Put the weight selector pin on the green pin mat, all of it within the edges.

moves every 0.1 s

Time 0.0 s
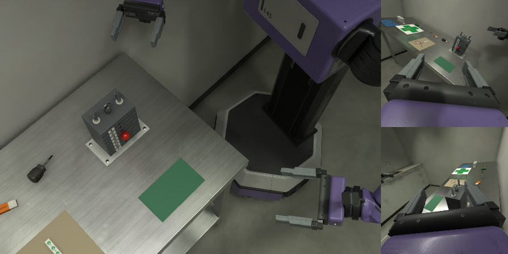C564 R457726418478507403402503522094e506650495 L542730320405526519518495598094e662731356

hold
L494501503499501499500
L486504507498503497500
L472508514497505495500
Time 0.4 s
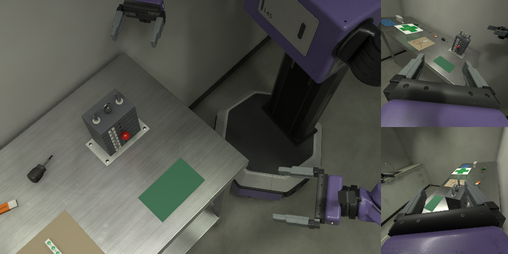C564 R458726418478507403402503522094e506650495 L540731321406528520520496598094e661730355

L458512520495508492500
L448516526494510490500
L442518529493511489495
L439519531493511489500
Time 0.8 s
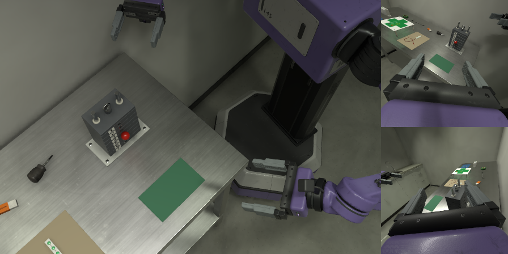C564 R457726418478507403402503522094e506650495 L524735328412538528529499596089e653724344

L439519532493511488487
L439520532493511488500
L439520532492512488492
L439521532492512488500
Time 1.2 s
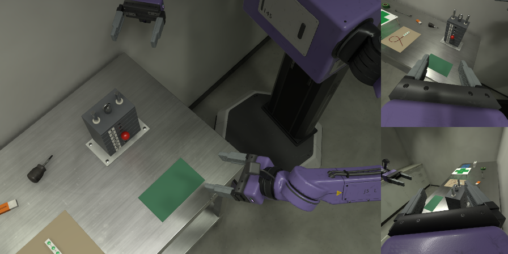C564 R457726418478507403402503522094e506650495 L505741338422551535541502591073e634715332

L439521532492512488492
L440522532492511488500
L440523532493511489492
L441524532493511489500e418486500
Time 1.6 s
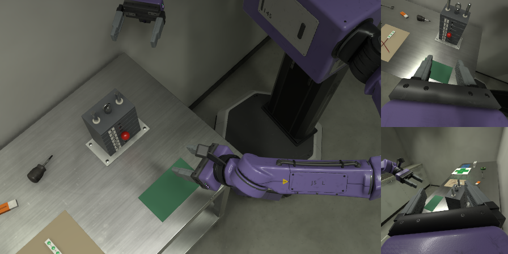C564 R457726418478507403402503522094e506650495 L487748348434564540553502585057e610706327

L442525532493511489493
L444526533492511489500
L446528533492511489497
L452528531493510490500
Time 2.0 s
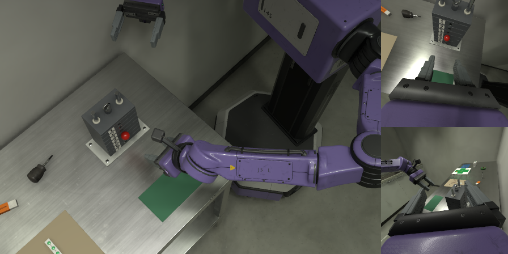C564 R457726418478507403402503522094e505650495 L470756357447574541563502578047e585703330

L459526528494509491500e437507525
L470523523495507493500
L479517517496505495500
L487511511498503497500
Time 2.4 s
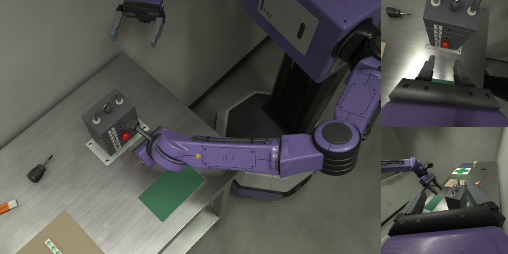C564 R457726418478507403402503522094e506650495 L460763364457580541569500572047e568705337

L494506506
hold
hold
hold
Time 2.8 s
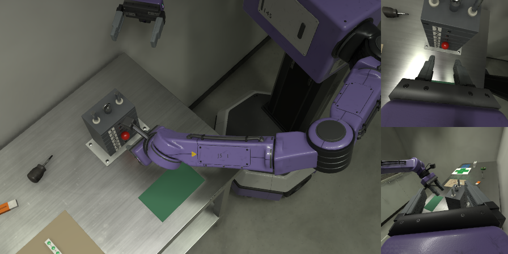C564 R457726418478507403402503522094e506650495 L459764365458581541570500572047e565706339

L494507505499500500500
L488514510
L481523517
L478528520
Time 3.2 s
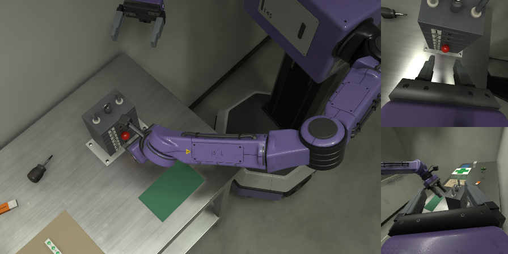C564 R457726418478507403402503522094e506650495 L455769368458581541570500572047e562707341

L478528521
L480525518
L485520515
L488515512
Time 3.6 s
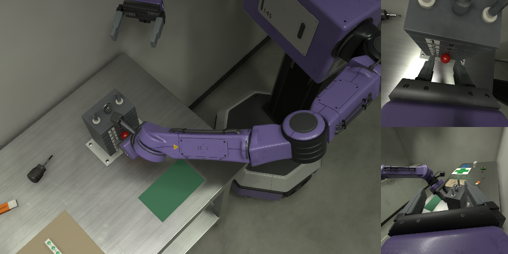C564 R457726418478507403402503522094e506650495 L449777374458581541570500571047e554712346

Le493508506
L496505504
hold
L499501501500500500460
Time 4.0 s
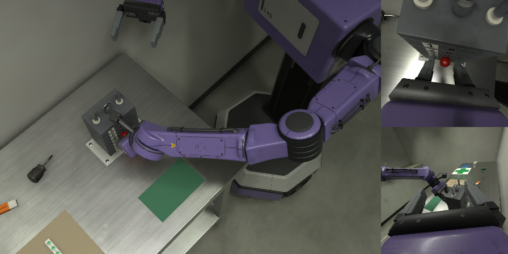C564 R458726418478507403402503522094e505650495 L448778375458581541570500572042e553714347

L499501501500500500460
L500500501500500500474
hold
hold
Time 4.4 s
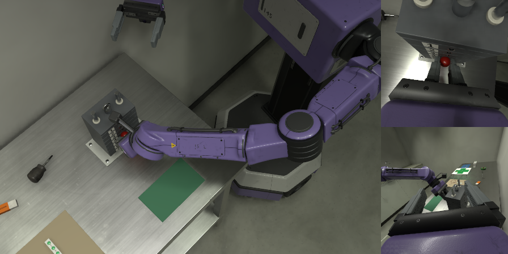C564 R457726418479507403402503522094e505650495 L448778375458581541570500572023e553714347

hold
hold
hold
L505500494
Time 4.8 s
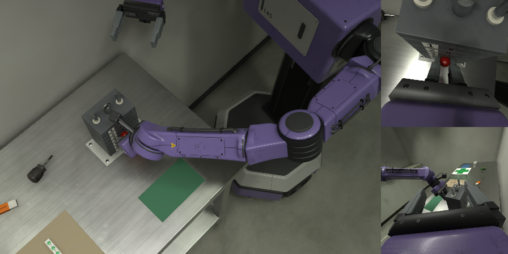C564 R457726418478507403402503522094e505650495 L448778375458581541570500572023e553714347

L512500488
L522500478
L530500470e529497476
L536500464e536497473
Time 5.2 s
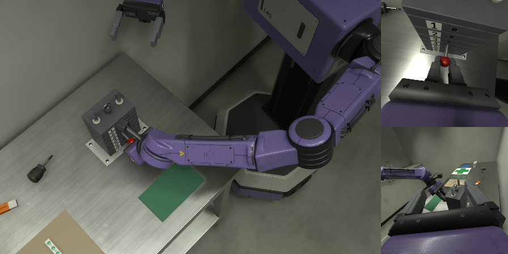C564 R457726419479507403402503522094e505650495 L455778369458581541570500572023e558713343

L539500461e538499473
L536499463e536498477
L530499470e531499482
L520499480
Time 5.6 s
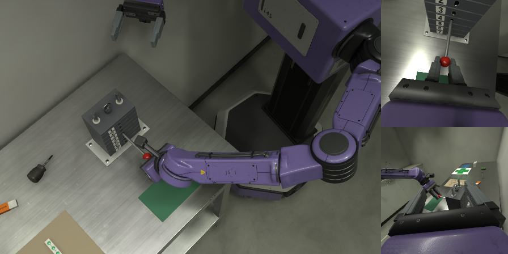C564 R457726418479507403402503522094e506650495 L465778358458581541570500572023e569712335

hold
L505500496
hold
hold
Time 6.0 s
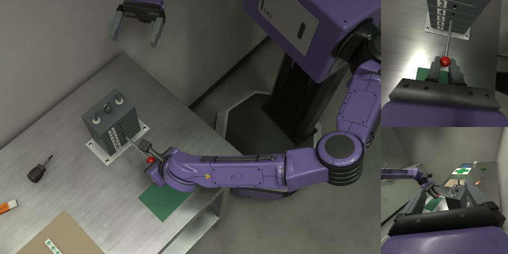C564 R457726418478507403402503522094e505650495 L467778356458581541570500572023e571712334

hold
L503500499500497499500
L506500499500492499500
L510500498500486498500
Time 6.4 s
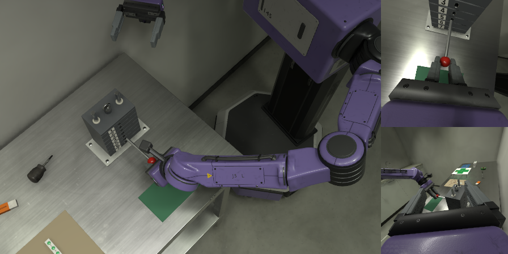C564 R457726418478507403402503522094e505650495 L468778356457581539566500575023e572712334

L514500497499481497500
L517500496499478496500e514467500
L519501496499476496500e510456506
L520502496500475496500e504449513
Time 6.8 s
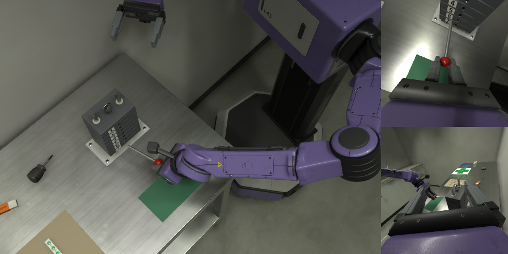C564 R457726418479507403402503522094e506650495 L473779355452583527547498588023e576703333

L520503495500474496500e497443522
L521504495500474496500e489440532
L521505494499474495500e482439542
L521506492499474495500e477443550
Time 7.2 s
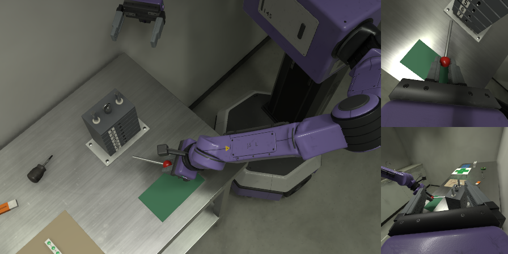C564 R457726418478507403402503522094e506650495 L479780354450585514522496598023e574685341

L521507491498473495500e474451555
L520508490498473496500e473461556
L519510491498473496500e473471555
L518512492498474496500e472480553
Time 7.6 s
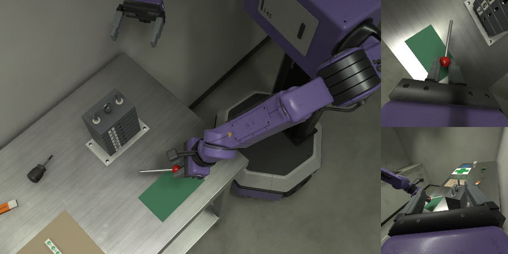C564 R457726418478507403402503522094e506650495 L485783352452588499493497600023e566672357

L516514493498474496500
L514516494498474496500
L511517495499475496500
L508517496499478497500
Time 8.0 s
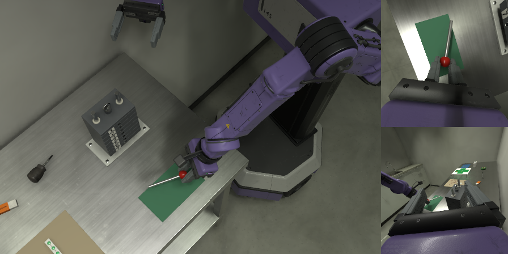C564 R457726418478507403402503522094e506650495 L489788350458589486466499594023e557669372

L505517498499482497500
L503518498499488498500
L501519500
L501518500
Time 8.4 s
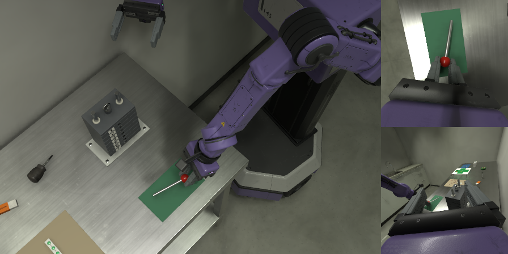C564 R457726418478507403402503522094e506650495 L490794350462590480454500589023e551672380

L501515500
L501510500
hold
hold
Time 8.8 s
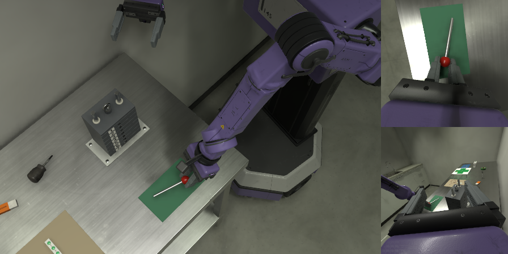C564 R457726418478507403402503522094e506650495 L490796350462590480454500589023e549675380

hold
hold
L500502500500500500516
hold
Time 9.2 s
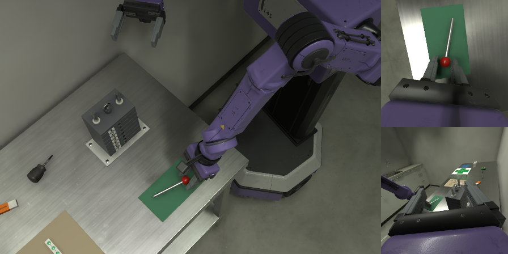C564 R457726418478507403402503522094e506650495 L490796350462590480454500589039e549675380

hold
hold
L499501501
L501494502
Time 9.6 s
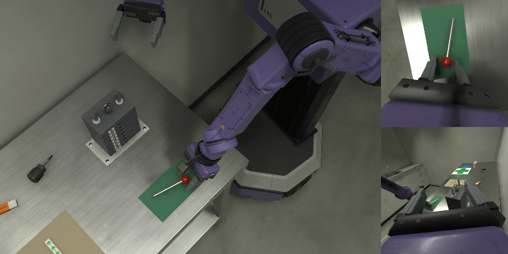C564 R457726418478507403402503522094e506650495 L490796350462590480454500589039e549675380

L502485503500500501525
L505471503499500502500
L508460504499499503540
L510453505498499503521
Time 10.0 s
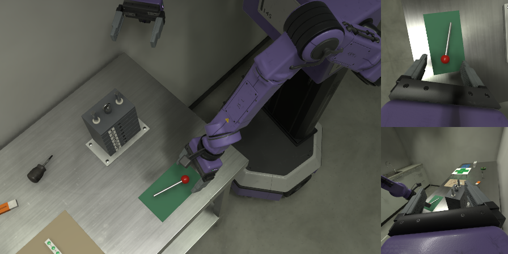C564 R457726418479507403402503522094e506650495 L492788351460589479454500589085e553669382

L509453505498499503513
L508460505e524475522
L506469504e518482519
L503481502500500501500e511489513
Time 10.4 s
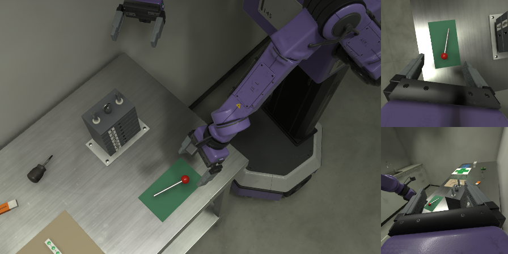C564 R457726418479507403402503522094e506650495 L494776352458588477453501588094e561661388

L502490501
hold
hold
hold
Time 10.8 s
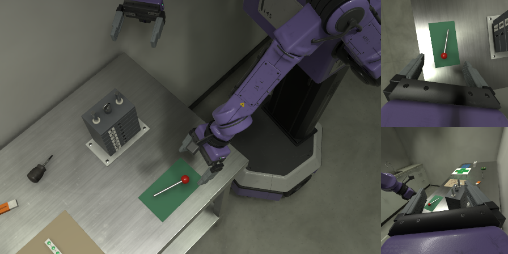C564 R457726418478507403402503522094e506650495 L495774352457588477453500588094e562659390

L500500500
hold
hold
hold
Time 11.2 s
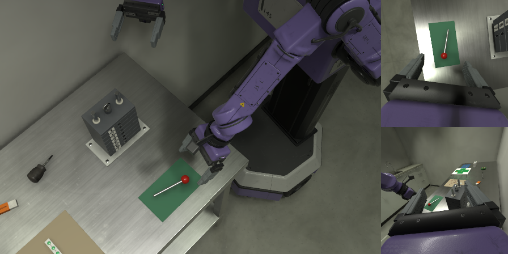C564 R457726418478507403402503522094e506650495 L495774352457588477453500588094e562659390

hold
hold
hold
hold
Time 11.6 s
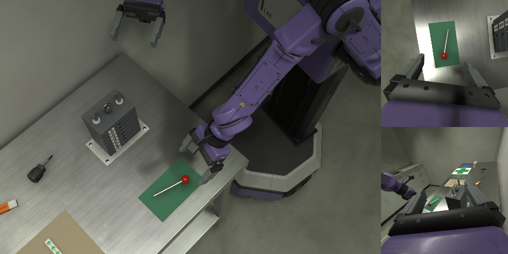C564 R457726418478507403402503522094e506650495 L495774352457588477453500588094e562659390

hold
hold
hold
hold
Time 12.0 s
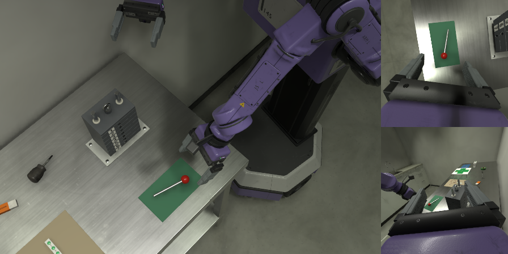C564 R457726418478507403402503522094e506650495 L495774352457588477453500588094e562659390

hold
hold
hold
hold
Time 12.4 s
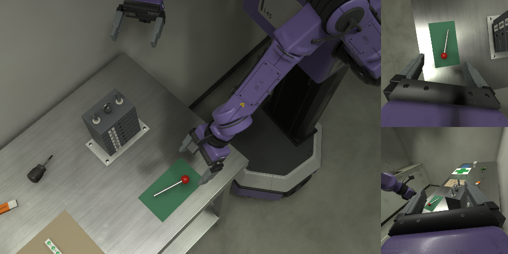C564 R457726418478507403402503522094e506650495 L495774352457588477453500588094e562659390

done
